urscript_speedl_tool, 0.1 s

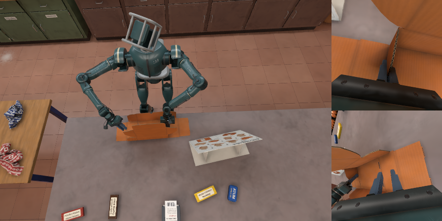R -382 1336 464, 54 76 -36, -82 56 -5, 22. L -40 1396 471, 2 85 -53, -100 0 -4, 3. Base. Camera 1414, -4 91 42, 100 4 0

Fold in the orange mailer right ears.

speedl(in_tool([0.140, 0.088, 0.046, 0.40, -0.12, 0.18]), a=5) # right
rq_move(255) # right
speedl(in_tool([0.000, 0.000, 0.000, 0.00, 0.00, 0.00]), a=5) # left
rq_move(248) # left
set_base([0.000, 0.000, 0.00])
